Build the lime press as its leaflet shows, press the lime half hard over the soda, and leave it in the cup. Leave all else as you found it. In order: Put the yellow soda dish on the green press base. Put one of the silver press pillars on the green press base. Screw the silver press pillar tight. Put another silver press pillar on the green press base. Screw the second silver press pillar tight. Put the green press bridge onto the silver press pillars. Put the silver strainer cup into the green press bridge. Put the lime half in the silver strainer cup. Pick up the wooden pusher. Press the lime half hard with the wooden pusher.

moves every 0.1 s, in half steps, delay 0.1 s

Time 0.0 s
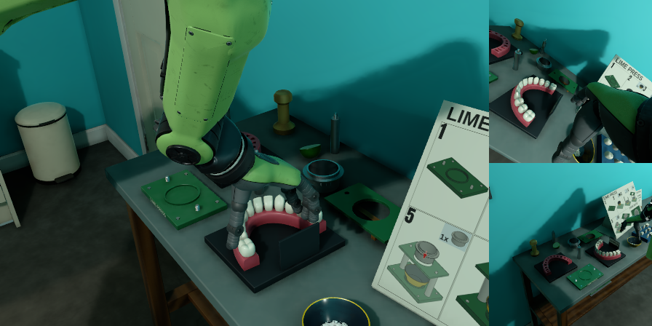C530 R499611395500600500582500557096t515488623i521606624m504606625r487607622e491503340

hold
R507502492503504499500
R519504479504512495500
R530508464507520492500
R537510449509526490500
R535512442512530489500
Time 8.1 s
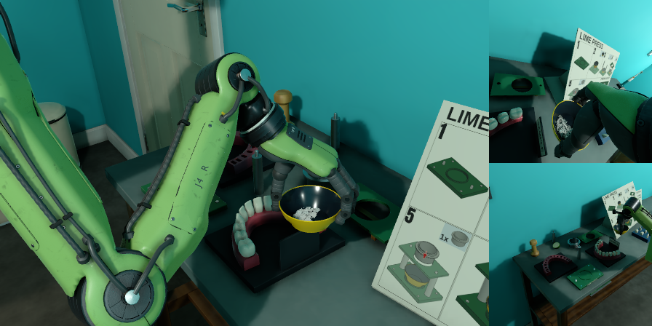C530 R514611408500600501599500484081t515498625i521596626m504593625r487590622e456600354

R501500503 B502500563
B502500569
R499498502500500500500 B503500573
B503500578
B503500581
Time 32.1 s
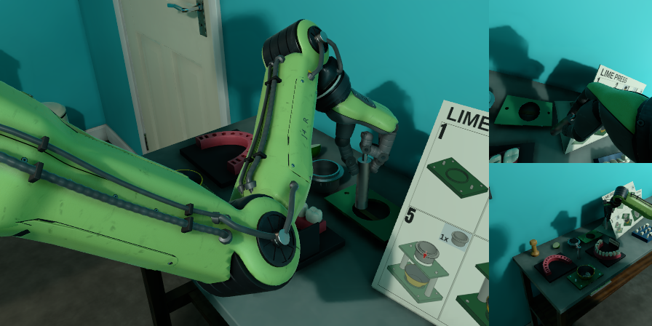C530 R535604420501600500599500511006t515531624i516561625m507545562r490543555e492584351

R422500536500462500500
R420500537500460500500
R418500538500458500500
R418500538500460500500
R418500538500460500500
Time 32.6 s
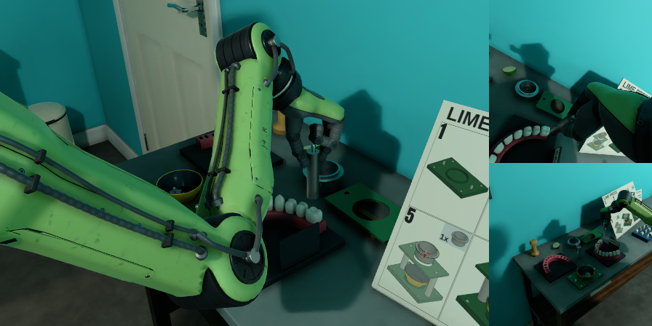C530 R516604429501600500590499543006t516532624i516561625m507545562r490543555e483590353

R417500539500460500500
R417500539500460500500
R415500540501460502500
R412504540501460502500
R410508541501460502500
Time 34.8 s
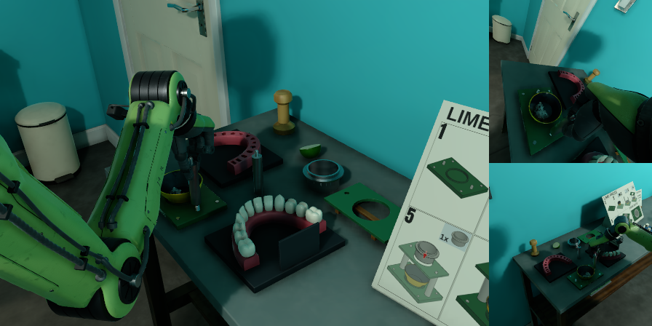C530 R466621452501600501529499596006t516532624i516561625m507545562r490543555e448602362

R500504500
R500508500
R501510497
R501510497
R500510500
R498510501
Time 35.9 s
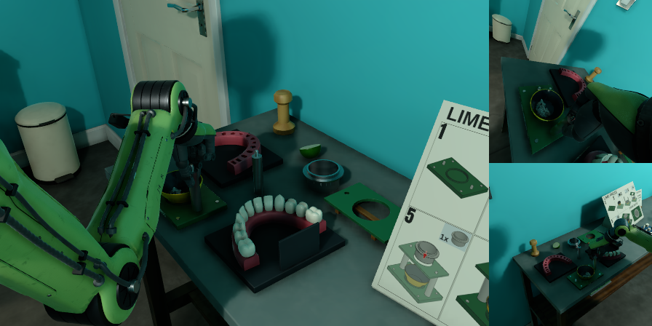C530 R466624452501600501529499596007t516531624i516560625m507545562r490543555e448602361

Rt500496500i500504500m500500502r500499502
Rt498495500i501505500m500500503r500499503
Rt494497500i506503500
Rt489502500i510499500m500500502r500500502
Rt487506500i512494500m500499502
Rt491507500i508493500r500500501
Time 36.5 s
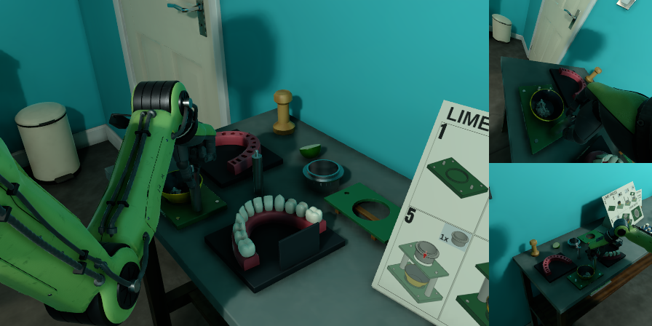C530 R466625452501600501529499596012t510527624i522564625m507545565r490542559e448602361

Rt500509500i501491499m500500502r500500501
Rt508513499i494487497
Rt512514497i492485495r500500501
Rt513509498i494489496m500500501
hold
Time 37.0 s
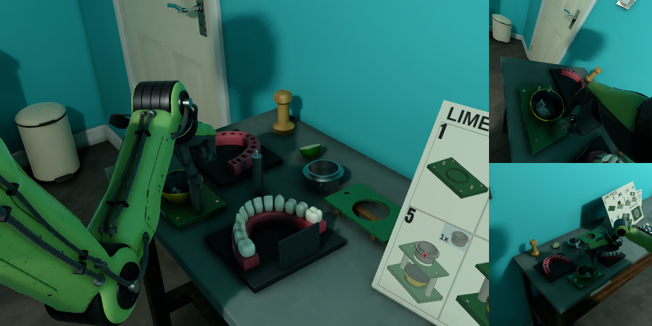C530 R466625452501600501529499596000t504536624i527555625m507544568r490542560e448602361

Ri495489495
Rt512511497i494489495r500499501
Rt513512496i494488494
Rt513513495
Ri496487494
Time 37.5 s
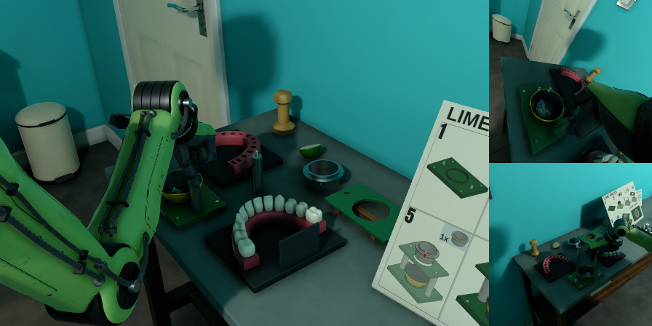C530 R466625452501600501529499596003t508533625i522558626m507544568r490541561e448602361

Rt511516494i497486494
hold
Rt504499500i498502500
Rt503496500i499505500
Rt502496500i500505500
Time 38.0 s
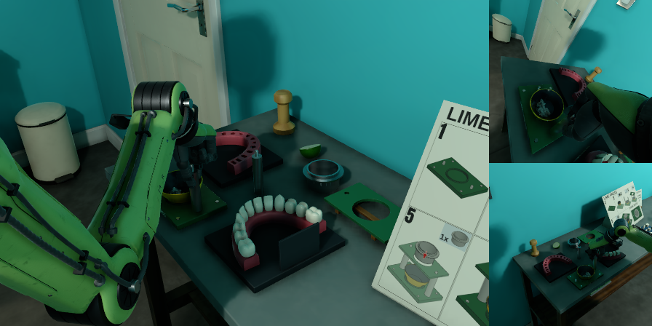C530 R466625452501600501529499596007t515530624i516560625m507544568r490541561e448602360

Rt497497500i504503500
Rt490501500i509500500
Rt486505500i513496500
Rt487507500i511494500
Rt496508499i505492499
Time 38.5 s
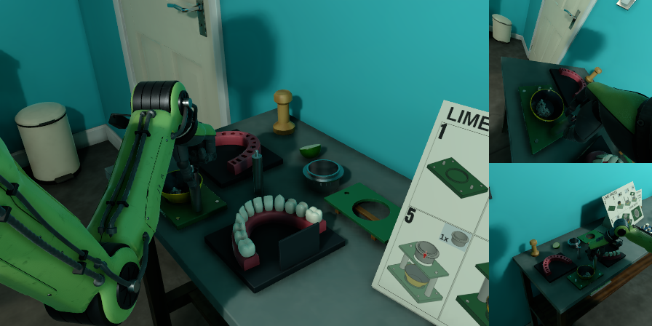C530 R466625452501600501529499596011t508528625i524563625m507544569r490541561e448602361

Rt505511499i497489498
Rt511514497i492485495m500500501
Rt513509499i493489496
hold
Rt512509498
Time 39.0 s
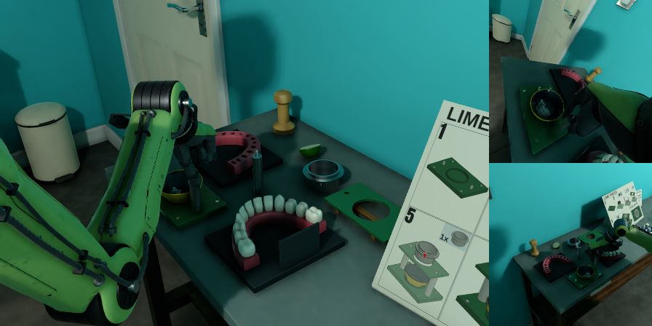C530 R466625452501600501529499596000t505536624i527555625m507544569r490541561e448602361

Rt512511497i495489495
Rt512512496
Rt512513495i494488494
Rt512514495
Ri496486494
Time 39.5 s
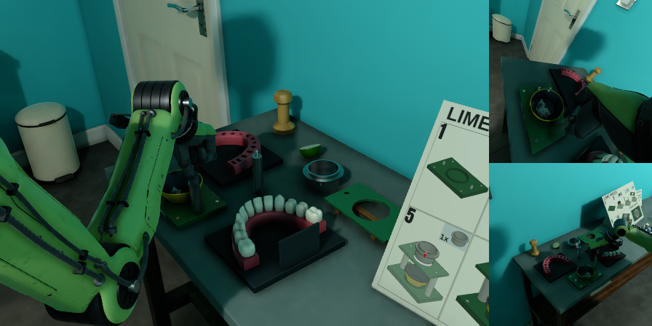C530 R466625452501600501529499596004t509532625i522558625m507544569r490541561e448602361

Rt510516495
Rt504500499i497501500
Rt503498499i498504500
Rt502496499i499505500
Rt500497500i502504500
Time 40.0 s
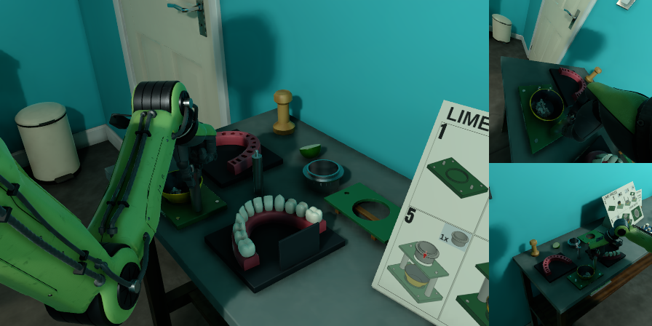C530 R466625452501600501529499596009t516529624i516561625m507544570r490541561e448602361

R500500500t493499500i507502500
Rt488503500i512498500
Rt486507500i512494500
Rt492508500i508493500
Rt501510499i500490498
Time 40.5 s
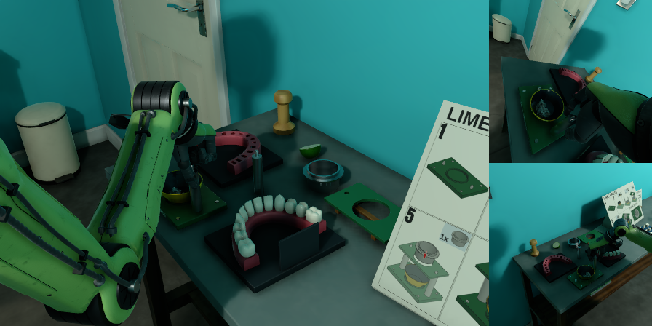C530 R466625452501600501529499596009t506529624i527562625m507544570r490541561e448602361

Rt509513498i494486496
Rt511514498i492485495
Rt512509499i494489496
Ri494490496
Rt513509497i494489495
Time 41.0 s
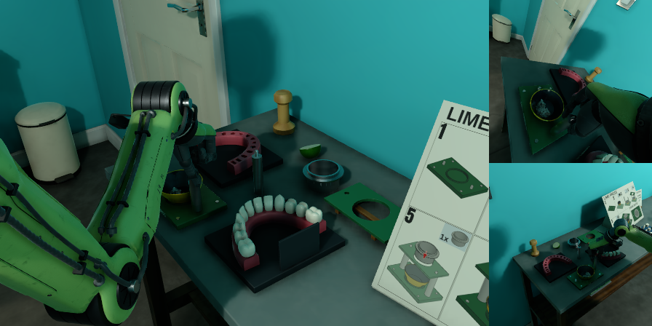C530 R466625452501600501529499596000t505536624i527555625m507544570r490541561e448602361

Rt513511496
Ri494488494
Rt512514495
Ri495487494
Rt510516494
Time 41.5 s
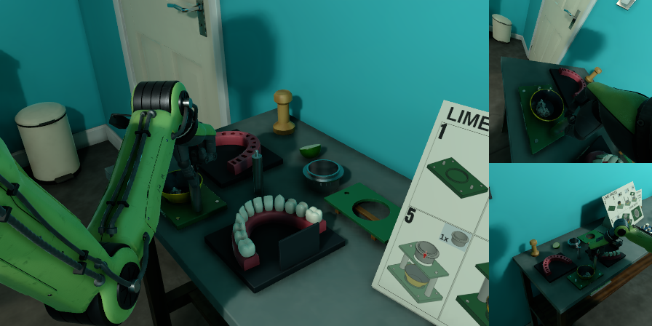C530 R466625452501600501529499596005t511532625i521559625m507544570r490541561e448602361

hold
Rt503499499i499502500
Rt502496500i499505500
Rt500496500i500505500
Rt495498500i504503500
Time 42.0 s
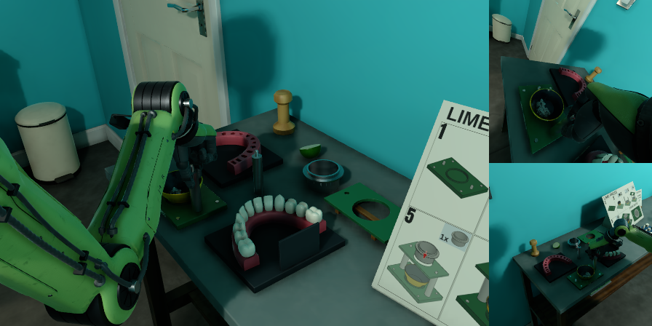C530 R466625452501600501529499596009t517529624i516562625m507544570r490541561e448602360

Rt489501500i510499500
Rt486505500i513495500
Rt489507500i510493500
Rt497509499i503492499
Rt507512499i496488497
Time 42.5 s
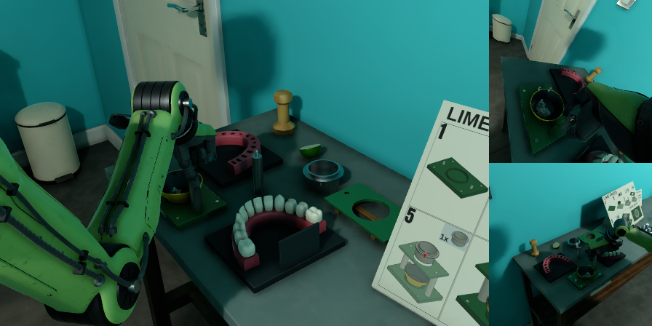C530 R466625452501600501529499596007t503531624i529560625m507544570r490541561e448602361

Rt512514497i493485495
Rt513509499i494489496
hold
Rt512509498i493489495
Rt512510497
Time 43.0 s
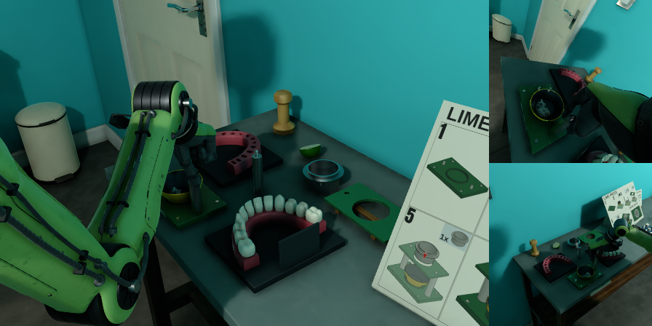C530 R466625452501600501529499596000t506535624i527556625m507544570r490541561e448602361

Rt513512496
Rt512513495i495487494
Rt512515495
Ri496486494
Rt509517494
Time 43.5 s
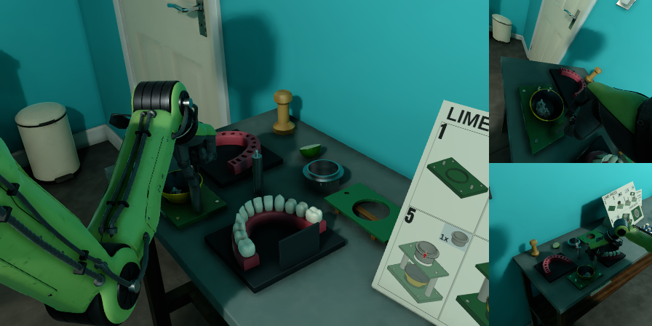C530 R466625452501600501529499596006t512531625i520559625m507544570r490541561e448602361

Rt504500499i497501500
Rt503497499i498504500
Rt502496500i499505500
Rt499497500i503504500
R500500500t492500500i508501500
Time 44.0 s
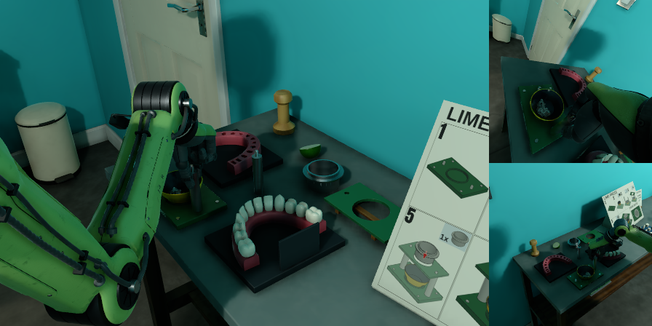C530 R466625452501600501529499596011t517528624i515563625m507544570r490541561e448602361

Rt487504500i513497500
Rt487507500i512494500
Rt493508499i506492499
Rt503511499i498489498
Rt510514498i493486496
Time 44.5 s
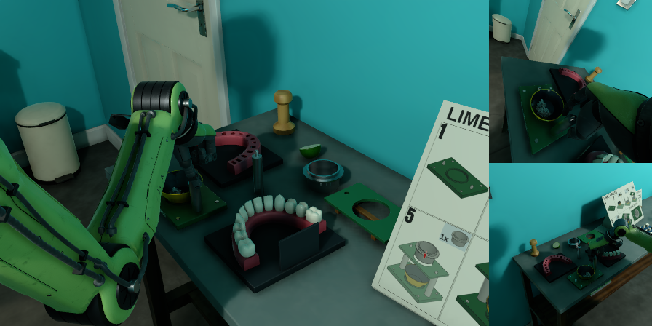C530 R466625452501600501529499596004t502533624i530559625m507544570r490541561e448602361

Rt511513498i492486495
Rt513508499i494489496
Rt513509498
Ri495489495
Rt513511496i494488494
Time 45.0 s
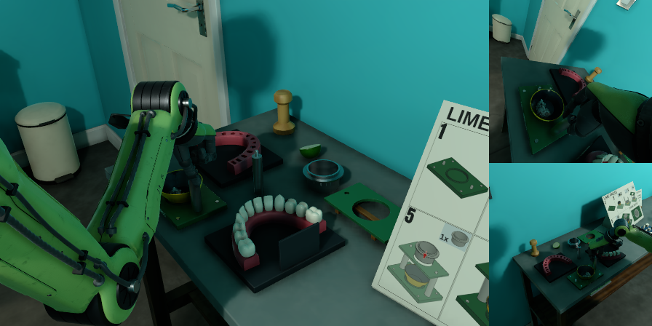C530 R466625452501600501529499596000t506535624i526556626m507544570r490541561e448602361

Ri494488494
Rt513513495i495487494
Rt511515494i496486494
Rt510516494
hold
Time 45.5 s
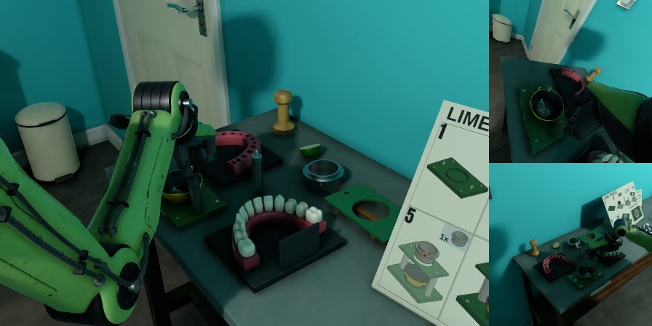C530 R466625452501600501529499596006t513531624i519559625m507544570r490541561e448602361

Rt503498500i498503500
Rt502496500i498506500
Rt500496500i500505500
Rt494498500i505502500
Rt488502500i511498500
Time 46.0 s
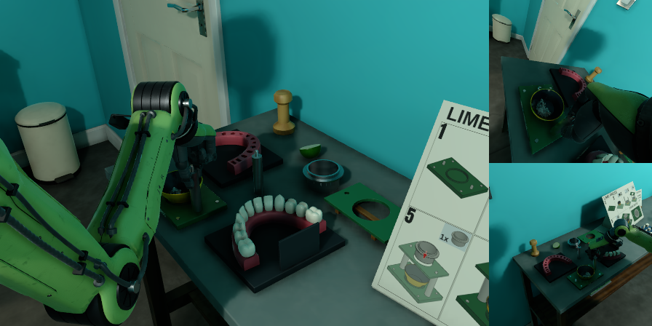C530 R466625452501600501529499596012t517527624i515564625m507544570r490541561e448602360

Rt486506500i513494500
Rt491508500i510493500
Rt500510500i502491499
Rt508513498i495487496
Rt512514497i492485495
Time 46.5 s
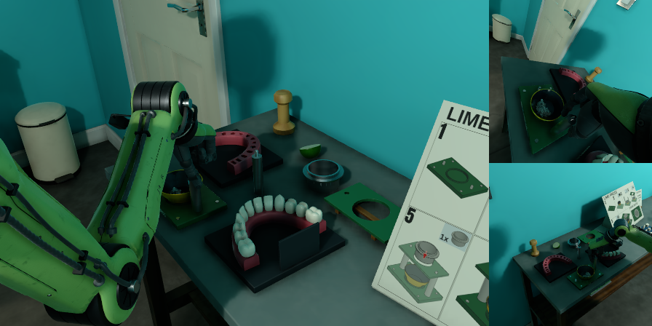C530 R466625452501600501529499596002t503534624i530557625m507544570r490541561e448602361

Rt512509498i493489496
hold
Rt513509498i494489495
Rt513511497i495489495
Rt513512496i494488494
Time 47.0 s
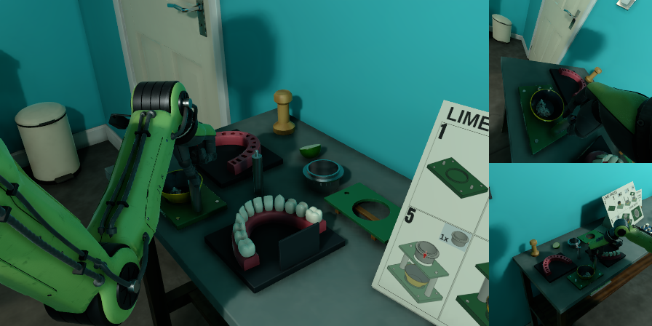C530 R466625452501600501529499596001t506534625i526556626m507544570r490541561e448602361

Rt513513495
Rt512515495i495486494
Rt510516494
R500500500
Rt503500499i498502500
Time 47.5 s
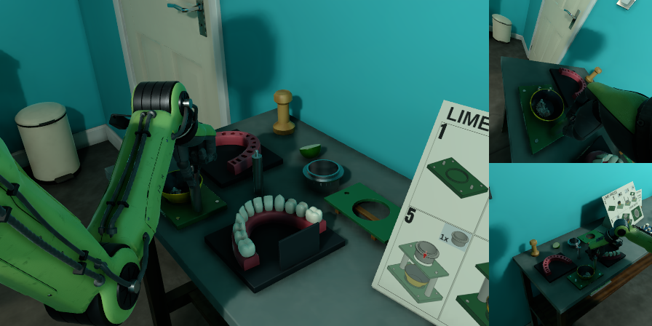C530 R466625452501600501529499596006t514531625i517559625m507544570r490541561e448602361

Rt502497500i499505500
Rt501496500i499505500
Rt497498500i503504500
Rt490500500i509500500
Rt486505500i513496500
